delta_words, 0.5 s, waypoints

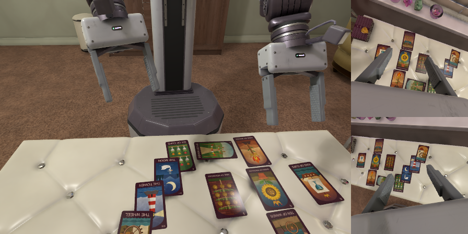R -81 200 336, 28 79 -55, -89 0 -45, 82. L 229 235 299, 8 79 -61, -99 0 -13, 82. Camera 440, 0 61 79, 100 -1 0

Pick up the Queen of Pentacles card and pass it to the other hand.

R down 122 L down 122 away 1
